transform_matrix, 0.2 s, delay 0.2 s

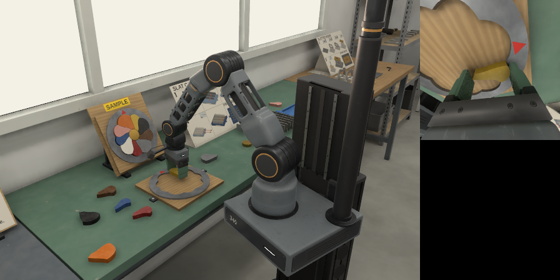R 185 -410 35, 0 -1 -100, 6 -100 1, 71. Base. Camera 753 708 755, -49 -76 -43, -84 55 -2
matrix: 0.998 0.056 -0.001 0.185 0.056 -0.998 -0.006 -0.410 -0.001 0.006 -1.000 0.035; gripper: 0.071
base: 0.000 0.000 0.000

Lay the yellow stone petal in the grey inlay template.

matrix: 0.998 0.056 -0.001 0.185 0.056 -0.998 -0.006 -0.410 -0.001 0.006 -1.000 0.034; gripper: 0.086
